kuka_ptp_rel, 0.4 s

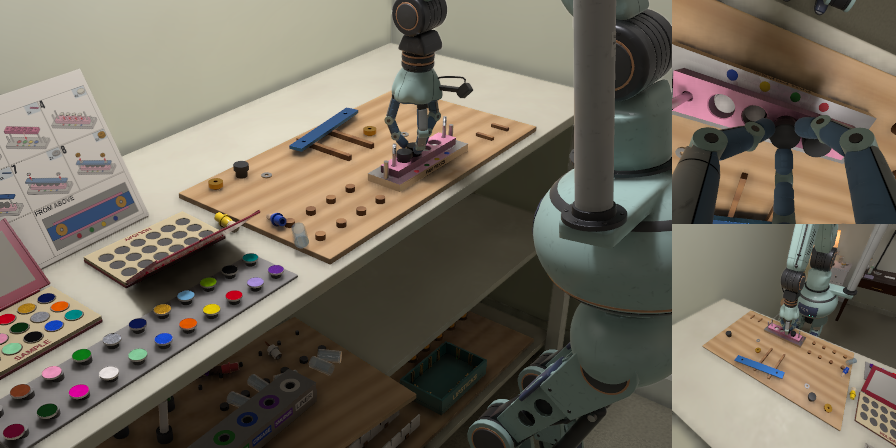R joints 1 23 128 1 21 -81, 358 -4 68, 0 0 -100, 17 98 0, 23, tips 0 -18 146, 17 10 146, -18 10 146. Torso joints 277. Base. Camera -527 1275 779, 56 -66 -50, -77 -64 -1

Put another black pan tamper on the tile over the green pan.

GRIP(31.4)
SET_thumb({thumb_x 0.0, thumb_y -9.8, thumb_z 2.1})
SET_index({index_x 10.7, index_y 5.6, index_z 3.3})
SET_middle({middle_x -10.1, middle_y 6.1, middle_z 3.0})
